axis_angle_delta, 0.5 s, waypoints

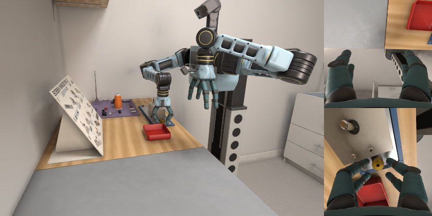R 333 46 33, 0 0 -100, -95 32 0, 35, tips 18 -26 131, 19 25 131, -19 26 130, -19 -26 130. L 285 361 219, 0 0 -100, 0 -100 0, 112, tips 19 66 131, 19 -66 131, -19 -66 131, -19 66 131. Base. Camera 658 1001 406, -30 -91 -29, -95 31 2

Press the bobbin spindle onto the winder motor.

right position: 1.7 0.3 4.3; rotation: 0.35 -0.29 -0.89 3.5; gripper: 2.3; thumb: 0.1 0.7 0.0; index: 0.0 -0.5 0.0; middle: 0.0 -0.3 0.1; ring: 0.0 0.3 0.1
left position: 0.0 0.0 0.0; rotation: 0.68 -0.73 -0.03 0.1
base: 0.0 0.0 0.0
